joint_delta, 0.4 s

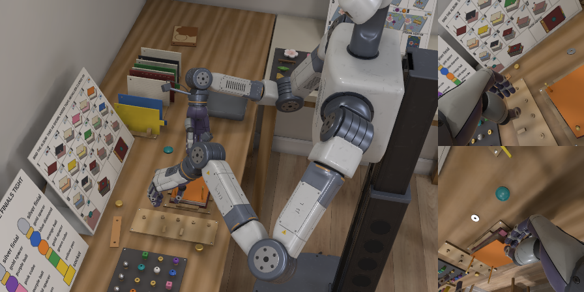R joints 22 16 -21 95 58 -99 116, 487 -43 68, -13 94 -31, 0 -31 -95, 2, tips 16 41 122, 21 57 125, 4 58 124, -13 56 121, -28 56 110. L joints 26 45 -41 122 24 -82 51, 498 202 95, 0 0 -100, -100 0 0, 31, tips 15 -24 125, 21 -70 126, 4 -70 126, -12 -70 122, -28 -72 110. Torso joints 734. Base. Camera 230 1342 1325, 9 -75 -66, -98 -17 6

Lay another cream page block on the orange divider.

R361576639647499631454506t499495502i500501500m500500500r500504500l500506500 L500500500500500500500499t500500500i500501500m500500500r500500500l500500500 B500500500
